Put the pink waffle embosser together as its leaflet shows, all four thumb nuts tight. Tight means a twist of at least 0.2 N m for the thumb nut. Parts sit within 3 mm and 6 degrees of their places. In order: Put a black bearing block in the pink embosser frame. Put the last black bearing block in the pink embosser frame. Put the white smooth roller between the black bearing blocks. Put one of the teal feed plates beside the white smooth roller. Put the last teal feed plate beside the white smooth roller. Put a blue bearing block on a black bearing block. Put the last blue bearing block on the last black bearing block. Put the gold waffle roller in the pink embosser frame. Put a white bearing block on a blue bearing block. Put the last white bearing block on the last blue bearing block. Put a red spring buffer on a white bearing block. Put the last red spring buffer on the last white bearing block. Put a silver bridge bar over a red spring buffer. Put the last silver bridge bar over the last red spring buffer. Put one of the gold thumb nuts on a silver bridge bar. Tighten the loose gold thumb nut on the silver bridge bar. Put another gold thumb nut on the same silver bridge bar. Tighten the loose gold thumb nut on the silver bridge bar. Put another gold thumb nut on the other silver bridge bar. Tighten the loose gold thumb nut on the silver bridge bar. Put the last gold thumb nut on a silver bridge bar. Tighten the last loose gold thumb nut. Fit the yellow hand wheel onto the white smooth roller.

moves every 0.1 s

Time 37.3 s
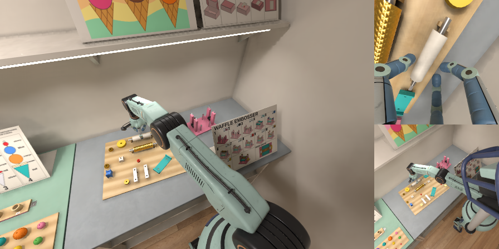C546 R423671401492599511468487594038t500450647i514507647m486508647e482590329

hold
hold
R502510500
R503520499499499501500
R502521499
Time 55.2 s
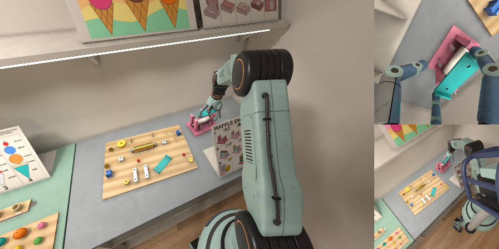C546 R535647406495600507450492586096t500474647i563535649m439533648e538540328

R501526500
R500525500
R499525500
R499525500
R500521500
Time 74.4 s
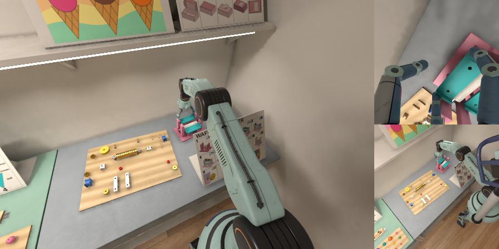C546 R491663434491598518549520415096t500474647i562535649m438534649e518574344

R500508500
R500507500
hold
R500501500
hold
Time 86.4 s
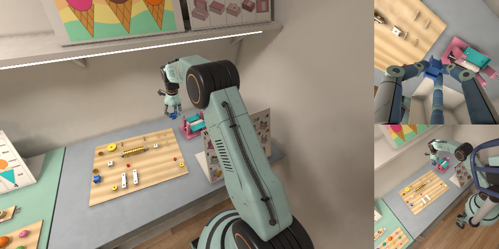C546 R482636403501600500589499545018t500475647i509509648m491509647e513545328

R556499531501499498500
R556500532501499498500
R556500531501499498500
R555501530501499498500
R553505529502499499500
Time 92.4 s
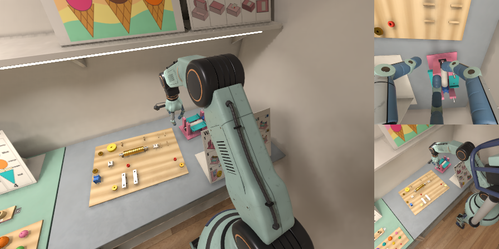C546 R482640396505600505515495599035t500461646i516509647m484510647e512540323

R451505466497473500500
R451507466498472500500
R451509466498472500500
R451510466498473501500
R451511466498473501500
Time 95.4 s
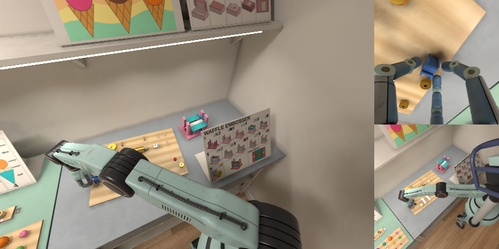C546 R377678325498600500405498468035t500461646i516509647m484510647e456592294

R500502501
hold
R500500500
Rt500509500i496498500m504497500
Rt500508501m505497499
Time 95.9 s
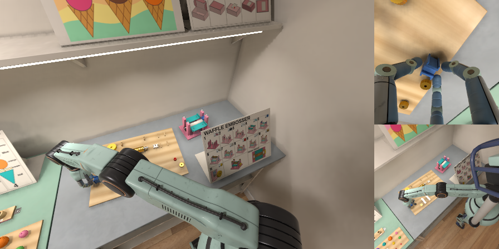C546 R377678325497600500405498468034t500462646i516509647m484510647e455592294

Rt500508501i495497500m505496499
Rt500508500i495497499m506496498
Ri494496498m506496498
Rt500509499i494496498m506496498
Rt500511498i494496498
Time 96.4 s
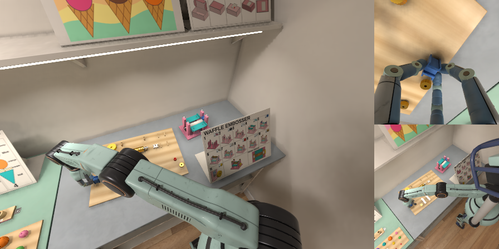C546 R377678325497600500405498468018t500472648i509506646m491507646e455592294

Rt500513497m505494498
Rt500515495m505492497
Rt500515494m505490496
hold
hold
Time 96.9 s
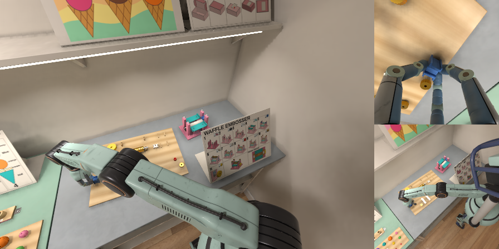C546 R377678325497600500405498468017t500474648i508508647m491507647e455592294

R500493500
R500484500
R500475500
R501472500
R500475500
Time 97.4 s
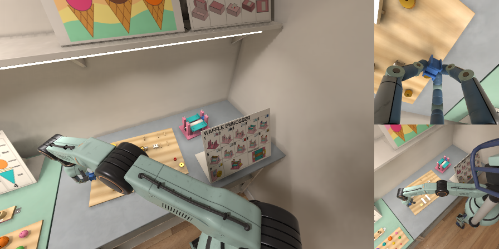C546 R377667326497600501405497468017t500474648i508508647m491507647e456585294

R500484500
R500492500
hold
hold
hold
R512496509500499500500
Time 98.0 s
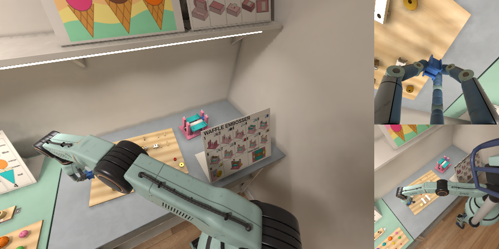C546 R377664325497600500405498468017t500474648i508508647m491507647e457583293

R526492519
R539487528500498500500
R546485533500497500500
R549484536
R549484536500498499500
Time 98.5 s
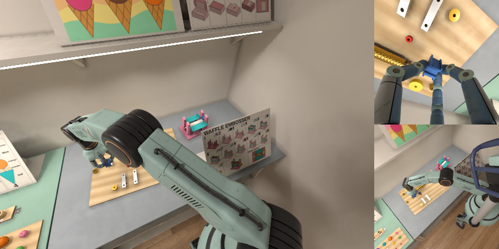C546 R398658340497600501407497465017t500474648i508508647m491507647e469561301

R549485536500497499500
R549485536
R550484536500498499500
R551484537500497499500
R550484537500497499500
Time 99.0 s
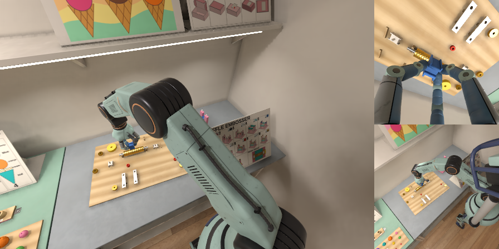C546 R425650360497600500408497460017t500474648i508508647m491507647e485547310

R549485536500498499500
R550484536500498499500
R550484536500498499500
R550485536500498500500
R549486536501498500500
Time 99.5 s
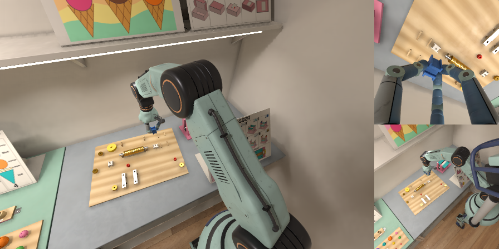C546 R453641379497600500410497456017t500474648i508508647m491507647e500541317

R550487536501497499500
R551489537500497499500
R552492537500498499500
R551496537500498499500
R547502535500498500500
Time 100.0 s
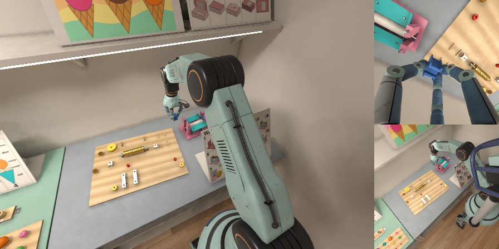C546 R481636399497600500412497452017t500474648i508508647m491507647e513542325

R542510531501498500500
R530520521
R516527511500499499500
R505525504
R501520501
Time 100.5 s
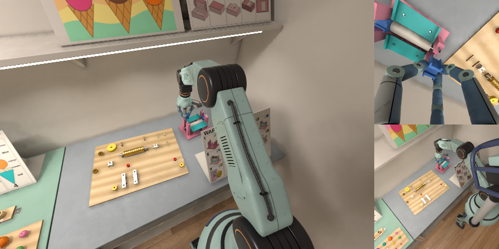C546 R494646409497600500414497450017t500474648i508508647m491507647e519550333

R500510500501500500500
hold
hold
hold
R500504500
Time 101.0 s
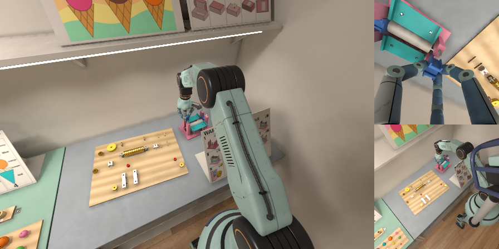C546 R494649409497600500414498450017t500474648i508508647m491507647e518551333

R500508500500500501500
R500509500
R500507500
hold
hold
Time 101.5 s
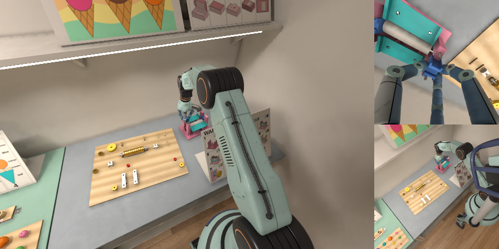C546 R494653409496600500414497450017t500474648i508508647m491507647e518552334

hold
R500509500499500501500
R500518499499500502500
R500523500
R500524500
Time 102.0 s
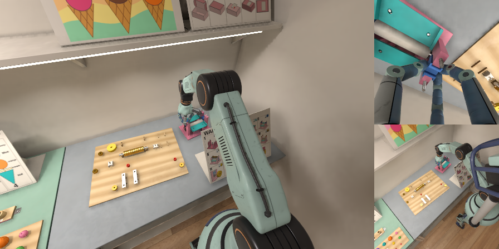C546 R494660409495600499414495450017t500474648i508508647m491507647e518555336

R499522499
R499516499
R500509500
hold
hold
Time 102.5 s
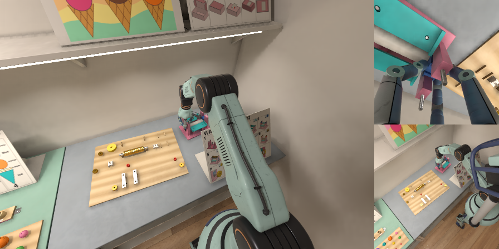C546 R494666409495600499414495450017t500474648i508508647m491507647e518559338

hold
Rt500490500i504502500m497502500
Rm496502500
Rt500490501
Rt500488500i503502500m497502500
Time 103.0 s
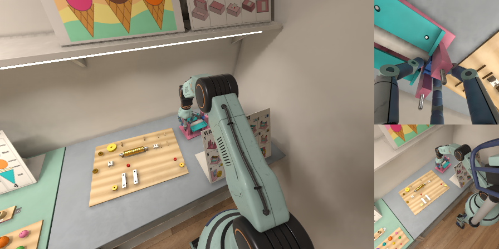C546 R494666409495600500414495450027t500465648i511510647m488509647e518559338

Rt500489500i502500500m499500500
Rt500490499i501498500m500499500
Rt500491499m500498500
hold
Ri500499500
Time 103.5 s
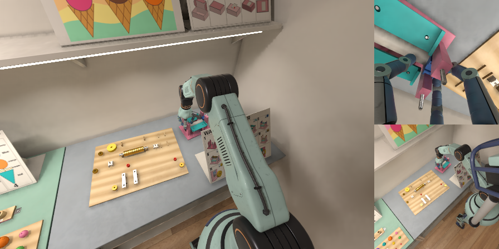C546 R494666409495600499414495450038t500449647i513509647m487508647e518559338

Rt500499500
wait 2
R500486500i501498500
R500471500i501498500
R500461500
R498457499499501500500i500500499
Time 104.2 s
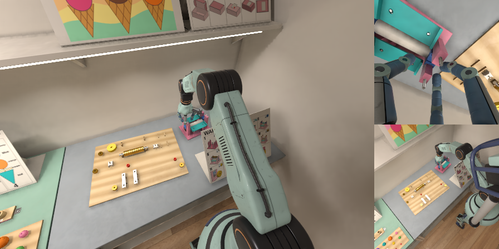C546 R494658409495600500414495450038t500449647i514507647m487508647e519554335

R491456496499506500500i499501500
R480461491499513500500m499500500
R465477483499523499500
R452493477498531499500
R446504475498534499500
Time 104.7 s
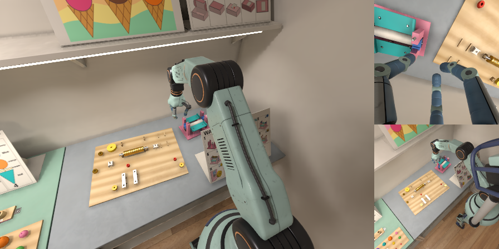C546 R480640402495600500402495480038t500449647i513508647m487508647e513546328

R446509475498535499500
R447513475499535499500
R448516476499534499500
R450520476499533499500
R449522476499533500500
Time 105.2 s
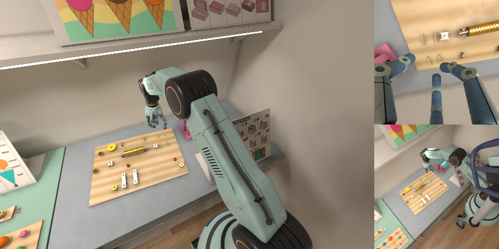C546 R454646390498600499407498537039t500449647i513508647m486508647e497551324

R449523476500533500500
R450523476500533500500
R451523476500532500500
R453525477500531500500
R461527481500526500500
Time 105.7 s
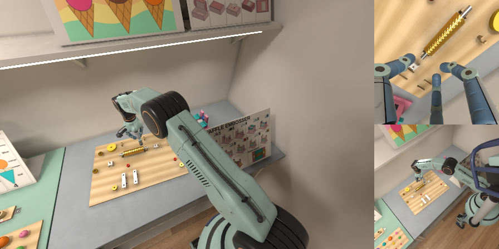C546 R427658377500600500445500584039t500449647i513508647m486508647e481565320

R472528487500520500500
R485524494500511500500
R494519497
R499509499501501501500
R500503500
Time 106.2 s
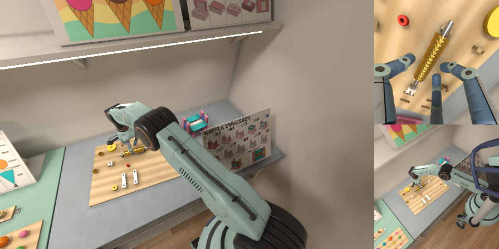C546 R416671372500600500468500595039t500449647i513508647m486508647e475576319

hold
hold
R501507501499499500500
R501515501
R501519501500499500500
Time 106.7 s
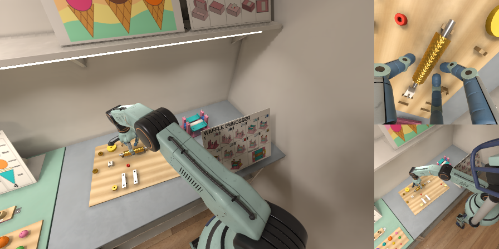C546 R416674373500600499467501595039t500449647i513508647m486508647e475578320

R500517500
R500514500
R500510500
R500505500
hold
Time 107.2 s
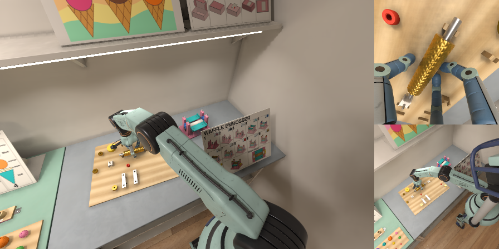C546 R416681373500600500467500594039t500449647i513508647m486508647e474582320

hold
hold
Rt500519500i488493494m513493494
Rt500518500
Rt500518500
Rt500517498
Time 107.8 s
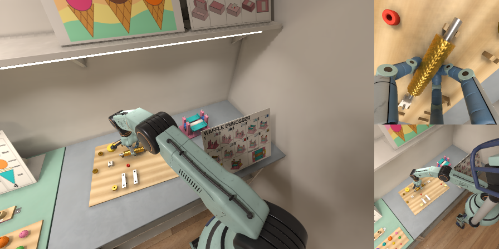C546 R416681373500600500467500594019t500462648i506504644m494504644e474582320

Rt500519497
R500500501t500518497
Ri494495497m508494495
Ri490491494m511490492
Ri490489494m511488491
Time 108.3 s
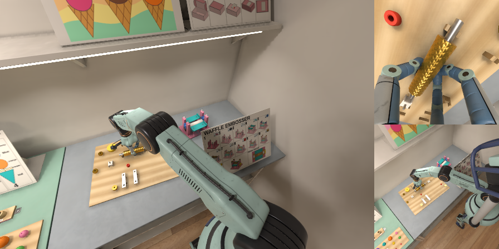C546 R416681373500600500467500594018t500465649i506505645m494505644e474582320

Ri490489493m511487490
Ri489489491m511487490
Ri488488490m511487490
R500499501
R500493501
